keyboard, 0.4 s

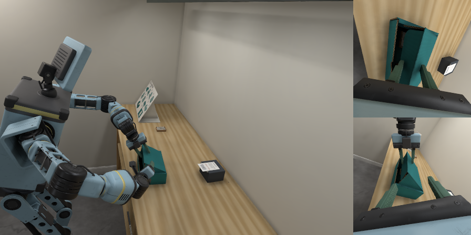R -82 739 979, 4 25 97, 70 -70 15, 80. L -110 779 1179, 51 85 11, 84 -52 17, 43. Base. Camera 1754, 4 41 91, 99 -10 0

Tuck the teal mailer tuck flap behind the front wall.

L> a7 f16 s1 i2 l8 x1
